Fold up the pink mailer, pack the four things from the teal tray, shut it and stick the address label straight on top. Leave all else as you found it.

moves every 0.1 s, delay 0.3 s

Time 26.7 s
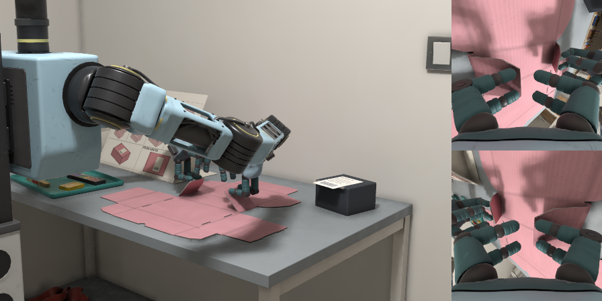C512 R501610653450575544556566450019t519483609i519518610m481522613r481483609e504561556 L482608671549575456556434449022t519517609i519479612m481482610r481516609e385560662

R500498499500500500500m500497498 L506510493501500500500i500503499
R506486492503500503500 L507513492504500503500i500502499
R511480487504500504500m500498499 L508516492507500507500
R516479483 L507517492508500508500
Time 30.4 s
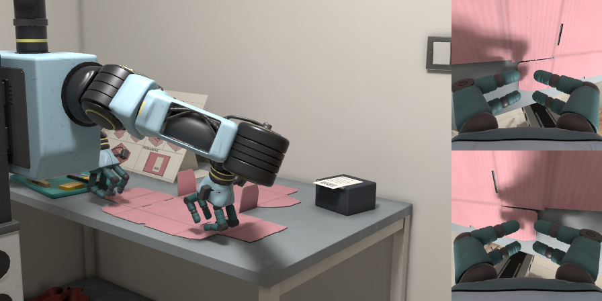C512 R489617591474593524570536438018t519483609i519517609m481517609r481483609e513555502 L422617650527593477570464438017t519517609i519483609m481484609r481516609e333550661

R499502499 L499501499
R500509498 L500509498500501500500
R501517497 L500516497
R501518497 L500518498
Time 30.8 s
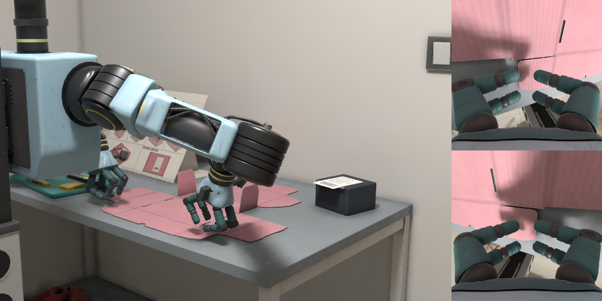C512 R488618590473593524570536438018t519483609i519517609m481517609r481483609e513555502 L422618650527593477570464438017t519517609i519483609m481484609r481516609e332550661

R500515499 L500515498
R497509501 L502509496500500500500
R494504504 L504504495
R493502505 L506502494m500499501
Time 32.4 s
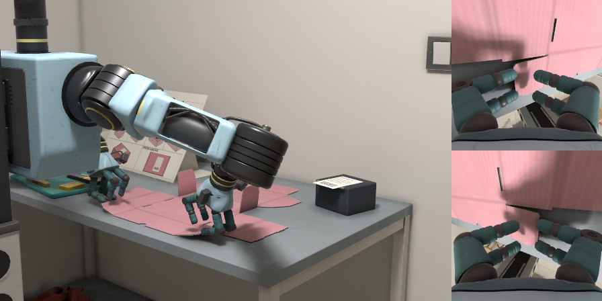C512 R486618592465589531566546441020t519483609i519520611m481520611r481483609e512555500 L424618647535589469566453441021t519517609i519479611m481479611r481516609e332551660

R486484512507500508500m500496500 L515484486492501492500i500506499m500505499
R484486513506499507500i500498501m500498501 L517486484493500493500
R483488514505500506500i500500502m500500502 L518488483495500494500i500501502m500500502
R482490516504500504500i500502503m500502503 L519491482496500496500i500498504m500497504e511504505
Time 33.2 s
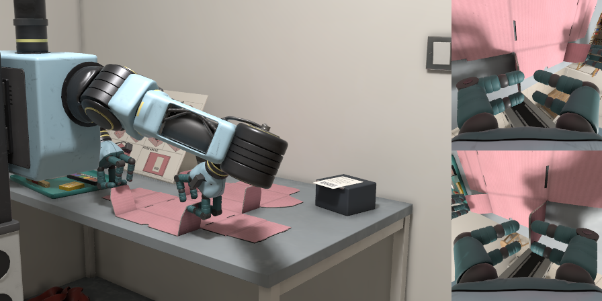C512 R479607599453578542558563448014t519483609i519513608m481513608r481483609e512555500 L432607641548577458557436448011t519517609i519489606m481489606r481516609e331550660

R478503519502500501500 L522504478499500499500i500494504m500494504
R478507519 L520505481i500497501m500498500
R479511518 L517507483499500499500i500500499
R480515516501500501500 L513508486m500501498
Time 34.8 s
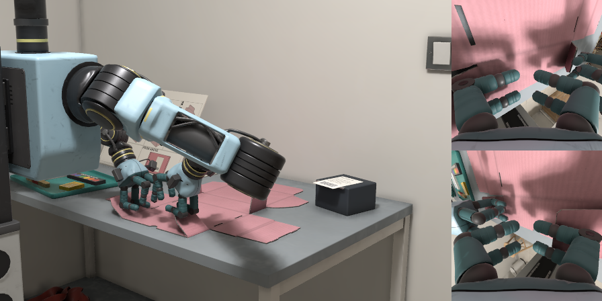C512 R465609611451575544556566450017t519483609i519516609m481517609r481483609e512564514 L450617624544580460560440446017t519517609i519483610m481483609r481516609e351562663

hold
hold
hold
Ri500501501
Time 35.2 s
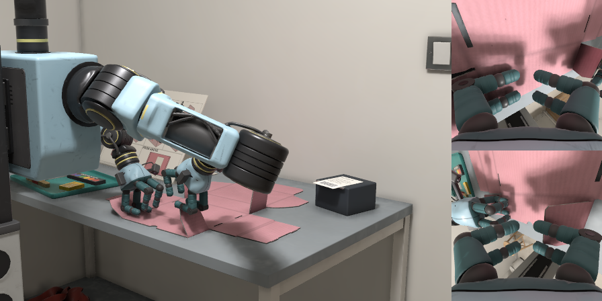C512 R471606605451576544556566450017t519483609i519516609m481517609r481483609e513559507 L451619624541584463562445444017t519517609i519483610m481483609r481516609e355563663

hold
R504491495 L495491502497500496500
R513478488499500499500i500502501 L490476508491500491500
R529474486496500496500i500501500 L480464516490500489500
R546480488491500490500 L471458524
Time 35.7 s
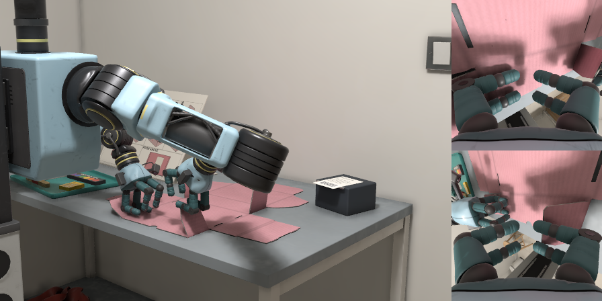C512 R471606605451576544556565450017t519483609i519516609m481517609r481483609e513558506 L451619624541583463562445444017t519517609i519483610m481483609r481516609e355563663

R561490493486500485500 L466458530498500497500
R571498498483500482500 L466459533
R574505499483500481500 L487469529503500504500
R573512497484500481500 L519483522506500507500
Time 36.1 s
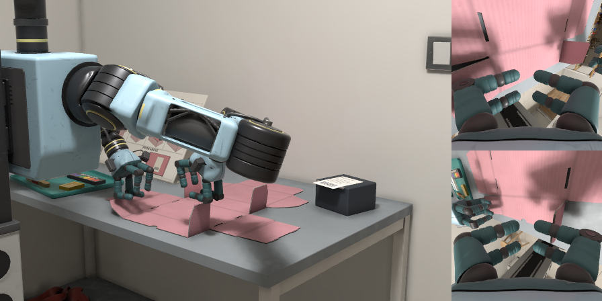C512 R482599601456581539560559446018t519483609i519517609m481517609r481483609e514554503 L444608629549576457556435449017t519517609i519483610m481483609r481516609e344558663

R567524493487500485500 L551496516509501511500e567512517
R560537488490500489500e502501512 L571505511511500512500
R549544486e499505504 L579508509512500513500
R537543485 L581509508513500513500
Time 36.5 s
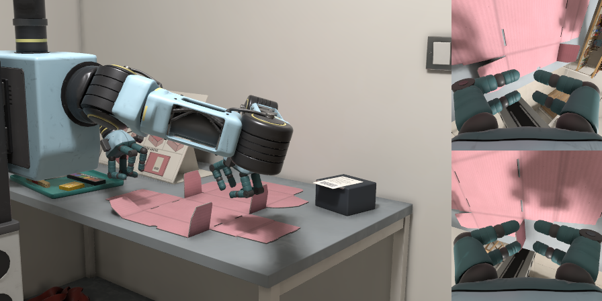C512 R506601601474594524570535438018t519483609i519517609m481517609r481483609e516552510 L442599639546579460559439447017t519517609i519483610m481483609r481516609e339551663

R524533488 L573517507512500512500
R512519492 L559529505511499510500
L539540503508499506500
L520545502
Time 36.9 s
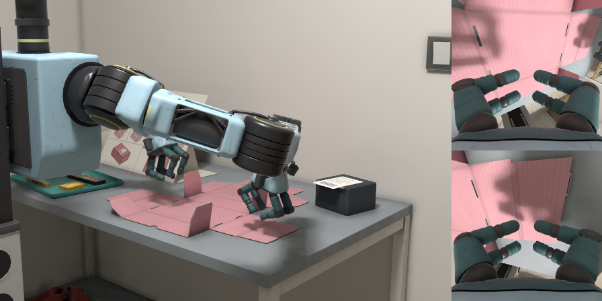C512 R522615597480596517572527436018t519483609i519517609m481517609r481483609e516553513 L468603643532590469567456440017t519517609i519483610m481483609r481516609e369555667

L507538501
L500524500
hold
L499503499
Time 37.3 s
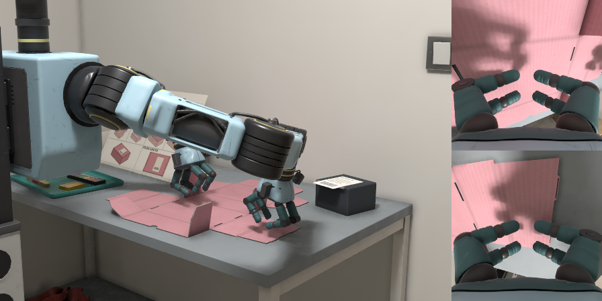C512 R524618595480597517572526436018t519483609i519517609m481517609r481483609e516554512 L481615644525594476570465437017t519517609i519483610m481483609r481516609e390557661

hold
hold
hold
hold
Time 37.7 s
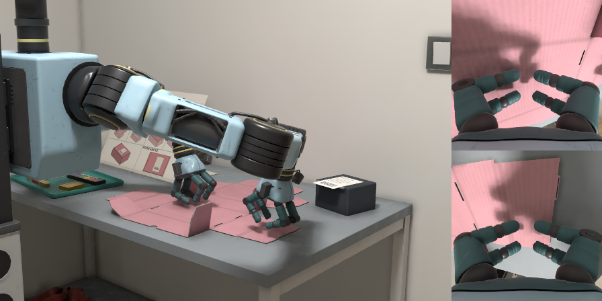C512 R524618595481597517572526436018t519483609i519517609m481517609r481483609e515554512 L481619644526594477570466437017t519517609i519483610m481483609r481516609e390559660

R498499501
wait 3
R487491509 L491487501t500507500i500493499m500493500r500507500
R475484519500500499500 L482475502
R461484531499500497500 L469467503499500499500
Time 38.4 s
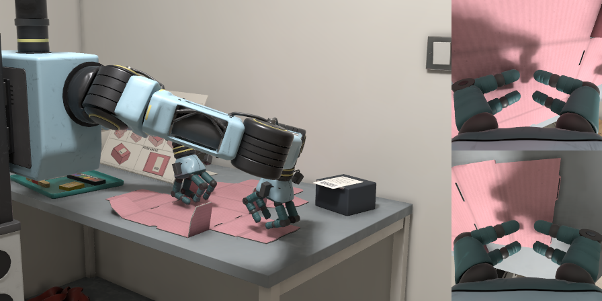C512 R524618595481597517572526436018t519483609i519517609m481517609r481483609e516554512 L481619644526594477570466437017t519517609i519483610m481483609r481516609e390559660

R452491538498499494500 L458467501498500498500
R446500543497498492500 L448474499496499497500i500499500
R444505545497498490500 L441482497495498496500
R443508545497498490500 L436488495494498495500
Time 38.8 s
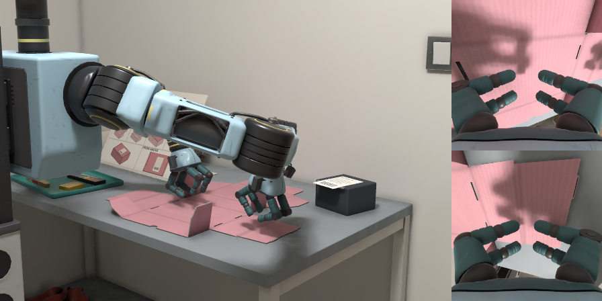C512 R518615600482597517572525435018t519483609i519517609m481517609r481483609e516555516 L477613645526594477570465437030t519523609i519477609m481477609r481522609e385557663

R444509544498498489500 L433491493494498495500
R449512540498499490500 L433492493494498495500
R457515533498499491500 L435496494494498495500
R472517522 L441507498
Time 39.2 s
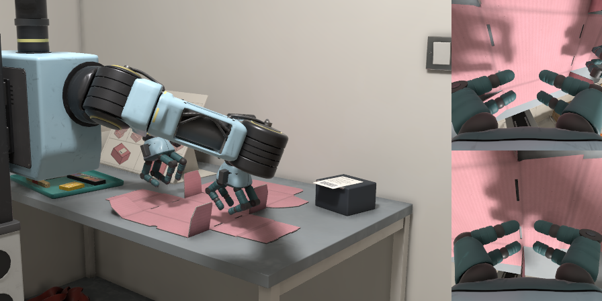C512 R503615613490599513575516436018t519483609i519517609m481517609r481483609e514558532 L462607644531592475569460440031t519523609i519476609m481476609r481523609e365555667

R485518511 L450521502497500498500
R495517503 L465530503
R499515499 L479532502
R500510499 L490523501
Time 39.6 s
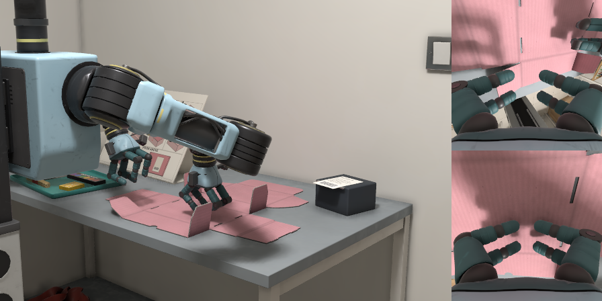C512 R486621627501600509577505437018t519483609i519517609m481517609r481483609e508562548 L438605643538587470568452444031t519523609i519476609m481476609r481523609e341550665

Rm500500502
hold
Rm500501504
Rm500501505r500499503
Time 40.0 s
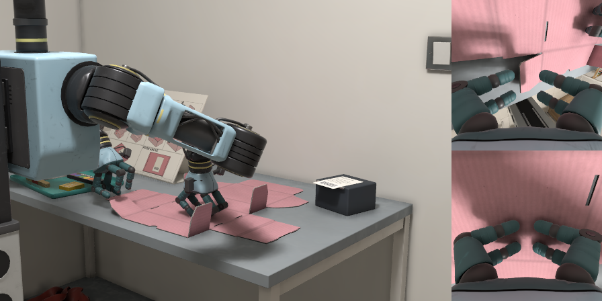C512 R485624628502600510578505437018t519483609i519517609m481516606r481483608e506563550 L429614643539587468567450445031t519523609i519476609m481476609r481523609e333550661

Ri500499501
Rm500502506
Rr500499504
Rm500503507 L502500500
hold
Rm500503507
Rm500504507
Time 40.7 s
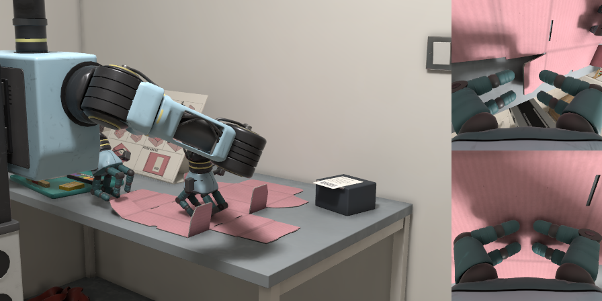C512 R485624628501600509578505437017t519483609i519516609m481515607r481483608e506563550 L428615643538587468567450445031t519523609i519476609m481476609r481523609e333550661

Ri500501500
Rm500505508
hold
Rr500499503 L501503498
Rm500506508r500499503 L503509496501500501500
L506513494
L510512491
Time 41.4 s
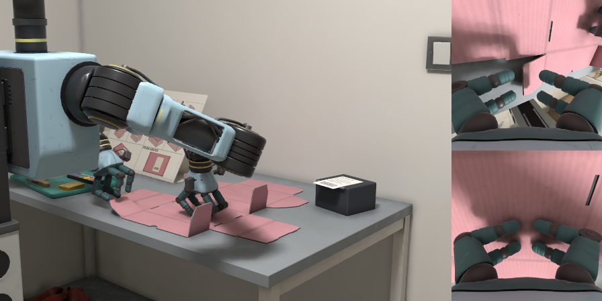C512 R485624628501600509578505437018t519483609i519517610m481515608r481483609e506563550 L429616644538587469567450445031t519523609i519476609m481476609r481523609e334550661

Rm500507509 L512506490500500500500t500498499i500502499m500502499r500498499
L512498490498499498500t500497498i500505498m500505498r500495498
Rr500498503 L509491492497499496500t500498499i500502499m500503499r500498499
Rm500508508 L507486494495500494500t500494498i500509496m500509496r500491496
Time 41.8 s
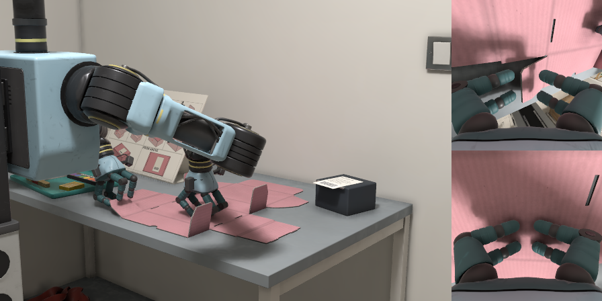C512 R485624628501600509578505437018t519483609i519517610m481515608r481484609e506563550 L430619642538587469567451444031t519523609i519476609m481476609r481523609e336552662

Rr500498502 L507483495494500493500t500496501i500504501m500504501r500496501
Rm500509508 L508483494494500492500i500503502
L510483492494500493500t500499500i500502500m500502500r500498500
Rm500509509 L512483490494500493500t500496496i500508494m500508494r500493494
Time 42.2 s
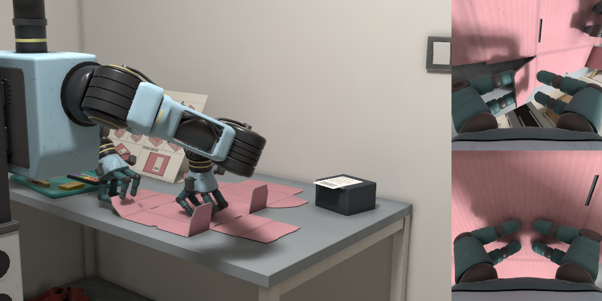C512 R485624628501600509578505437018t519483609i519517610m481515608r481484610e506563550 L434616639542584466565446447020t519519607i519482607m481482607r481518607e337553662

L514484488495500495500t500495496i500509493m500510493r500491494
Rm500510509 L517486486t500497498i500505496m500506496r500495497
L519489485498500498500t500502502i500494505m500494505r500506505
L520493483t500503503m500491508
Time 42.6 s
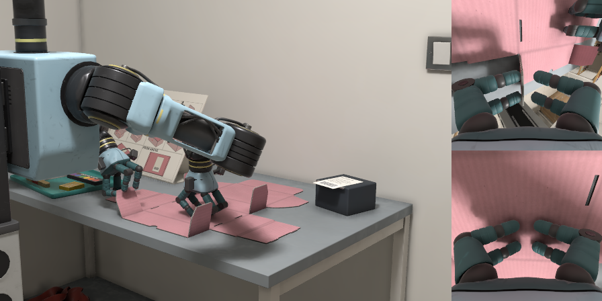C512 R485624628501600509578504437018t519483609i519517610m481515608r481484610e506563550 L437611636548578461561438451013t519515607i519487605m481487606r481513605e336553662

Rm500511509 L520497483m500490508e520507505
L521500483500500499500i500498502m500493505r500503502
Rr500497501 L521503483499500499500
Rm500512509 L520506484499500498500
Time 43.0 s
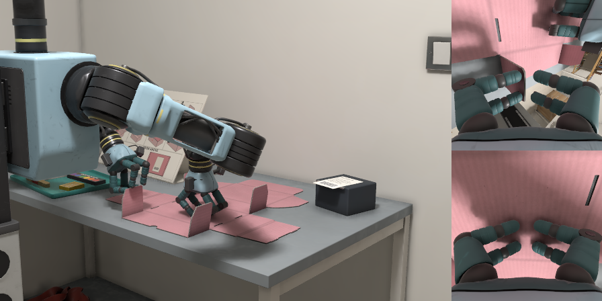C512 R485624628501600509578504437018t519483609i519517610m481515608r481484610e506563550 L444607631550576459559435452016t519516608i519484608m481484609r481515608e340555663

L518509485m500499500
Rm500512510 L516511486m500501499
L514513487m500502498
Rm500513510 L513514489502500501500m500503498
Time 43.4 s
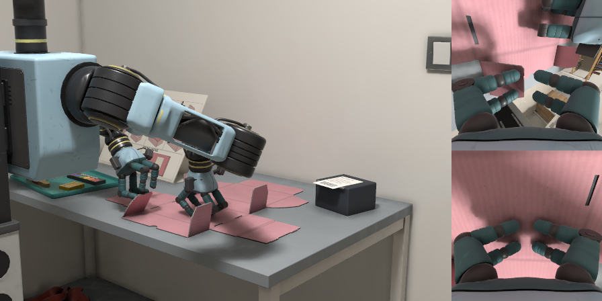C512 R485624628501600509578504437018t519483609i519517610m481515608r481483609e506563550 L450608626551575458558434453017t519517609i519483609m481479612r481517609e347558664

L511515490503500504500m500503498
L510515492505500506500m500503499
L508514493506500507500
Rm500514510 L507513495506499507500m500502499
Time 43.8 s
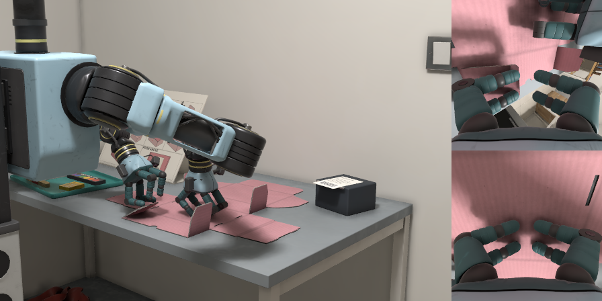C512 R484624628501600509578504437018t519483609i519517610m481516608r481483609e506563550 L455613622551576458558434452017t519517609i519483609m481481610r481517609e353562664

Rm500514511 L505511496505499506500
L503508498504500504500m500501500
Rm500515511 L502505499m500500501
Rr500499502 L500503499
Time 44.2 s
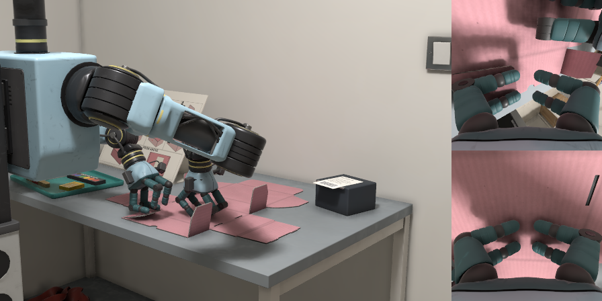C512 R484624628501600509578504437018t519483609i519517610m481516608r481483609e506563550 L457617620545582463563442449017t519517609i519484609m481483609r481517609e360564663

Rr500499501 Lm500499500
L500501499
Rm500515511r500499501
Rm500516511 Li500499501
L500498500499500499500m500499501
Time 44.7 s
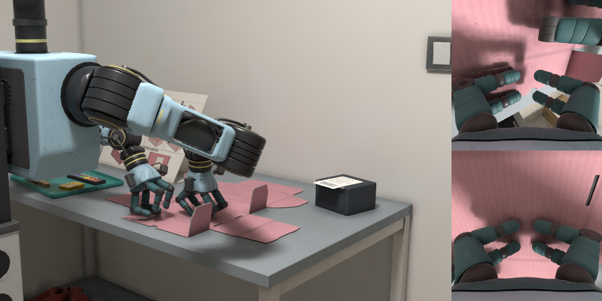C512 R484624628501600509578504437018t519483609i519517610m481516608r481483609e506563550 L458619620542584465565445447017t519517609i519484609m481484609r481517609e363565663

L495485505495500494500
L488471510491500489500
Rr500500501 L477462520492499490500
L469458526
R501509498 L465458531498500499500
R501507498 L470461531501501501500
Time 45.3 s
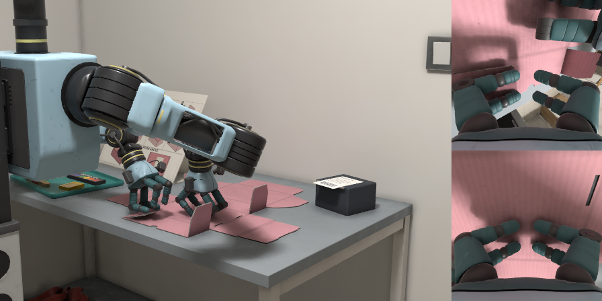C512 R484624628501600509578504437018t519483609i519517610m481516608r481483609e506563551 L457617620545581463563442448017t519517609i519483609m481483609r481517609e358563664

R502497497 L499474526504501505500
R506486495502500501500r500499500 L533489521507500509500e546499510
R521480484503500504500r500500499 L562501516509500512500e580505511
R538478472504499509500m500510505 L576506513511500514500
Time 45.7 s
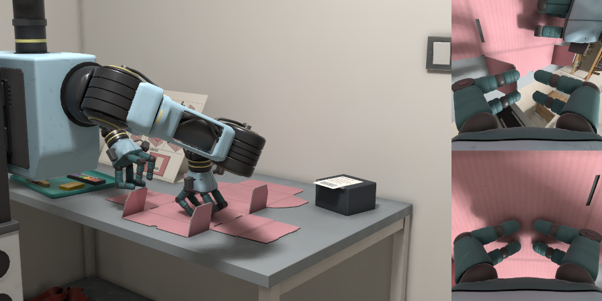C512 R484624628501600509578504437018t519483609i519517610m481517608r481483610e506563551 L446602630551576459559435452017t519517609i519483609m481483609r481517609e343554664

R552477461505499513500m500494495 L580508511512500514500
R559479455505499514500m500488492 L578511511513500513500
R563485453504499513500m500488492 L567521509511499511500
R565492453503500510500m500493495 L552533507509499508500
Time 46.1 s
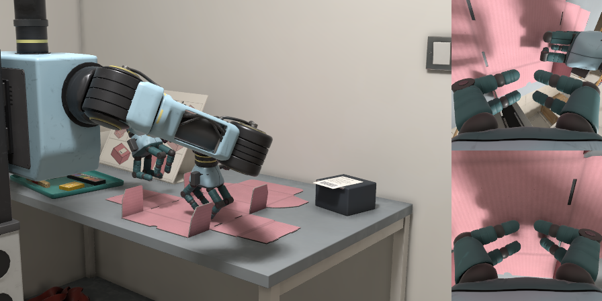C512 R490619624498599511577509437018t519483609i519517610m481530619r481483609e510561544 L461600637541584465566446447018t519517609i519483610m481483609r481517609e363555667

R565502454502500506500m500496497 L531543504506499505500
R562508457 L514545503
R554511462m500499499 L504533502
R543510469
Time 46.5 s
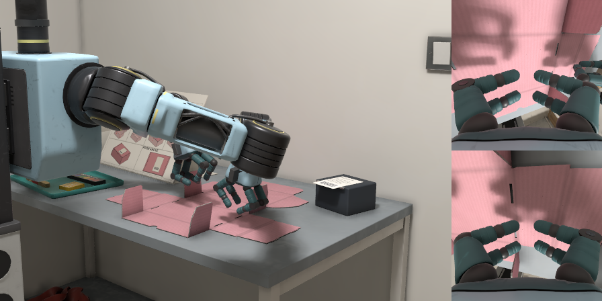C512 R510614610483597515576523439018t519483609i519517610m481519611r481483609e516557525 L484607641528593475572463442018t519517609i519483610m481483609r481517609e392554661

R527507480 L499507500
hold
hold
hold
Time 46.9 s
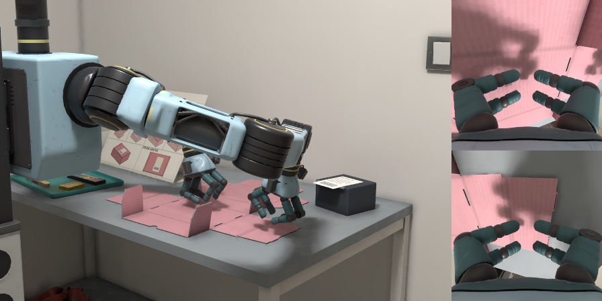C512 R529616597480597517575526439018t519483609i519517610m481517609r481483609e516555515 L488618641526594478573466441018t519517609i519483610m481483609r481517609e397557657

hold
hold
hold
L498499500
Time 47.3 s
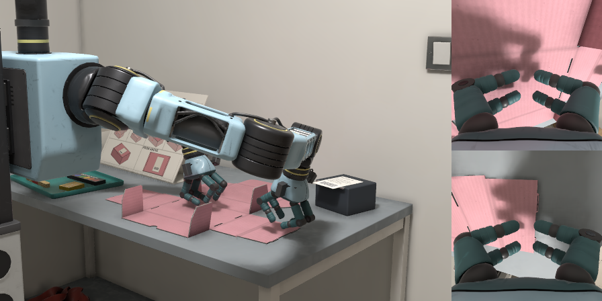C512 R532618594480597516575526439018t519483609i519517610m481517609r481483609e516555514 L488619641526594478573466441018t519517609i519483610m481483609r481517609e397558657

L497499500
hold
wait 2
R500509499 L499507499
R500517499 L499514499501500499500
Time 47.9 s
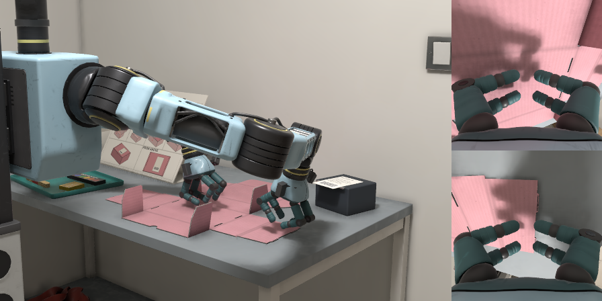C512 R532618594480597516575526439018t519483609i519517610m481517609r481483609e516555514 L487619641526594478573466441018t519517609i519483610m481483609r481517609e397558657

R500520500500500501500 L499517499
R499516500 L499515500
R495510502 L499510500
R494505504 Li500499501
R494502506
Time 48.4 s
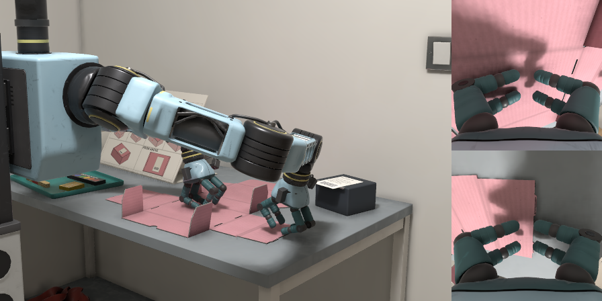C512 R533622594480597516575526439018t519483609i519517610m481517609r481483609e515556515 L487623641527594479573466440017t519517609i519483609m481483609r481517609e397559656

R494500505 Li500496503m500496504
R495497504 L500506499i500496504m500495505
R495494504 Li500495505m500495506
R496492504i500498500 Li500495506m500495506
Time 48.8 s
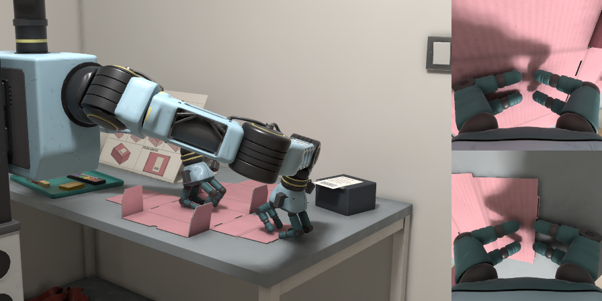C512 R531624595480597516575526439017t519483609i519517609m481517609r481483609e515557516 L487624641527594479573466440015t519517609i519486606m481486606r481517609e397560656

R496490504 Li500494506m500494507
R496488504i500496498m500496498 Li500494507
R495487504i500495498m500495498 Li500493507m500493508
R494485505i500495497 Lm500493508
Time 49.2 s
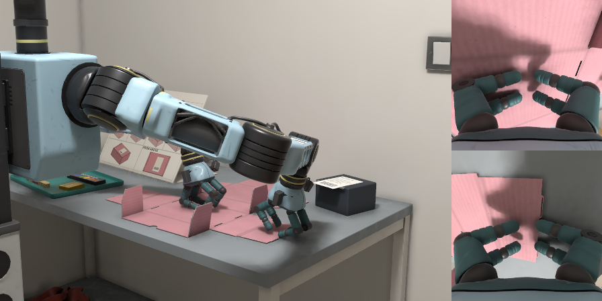C512 R531623596480597516575526439020t519483609i519520610m481520610r481483609e515557516 L487624641526594479573467440015t519517609i519486606m481486606r481517609e397560656

R493483506501500502500i500494497m500494497 Li500493507m500493508
R491481508503500503500i500493497m500493497 Li500493507m500492508
R489481509504499505500i500493497 Li500492507
R487482511505499506500i500493497m500492497
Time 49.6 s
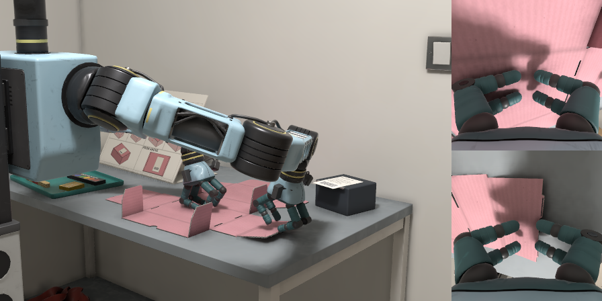C512 R530619596480597516575526439021t519483609i519520611m481520611r481483609e516556516 L487623641526594480573467440016t519517609i519485608m481485607r481517609e397559656

R485484512505499506500i500493497 Lm500491508
R485487513504500505500
R487491511503500504500i500495499 Li500492507
R495500504501500501500 Li500491506m500491508
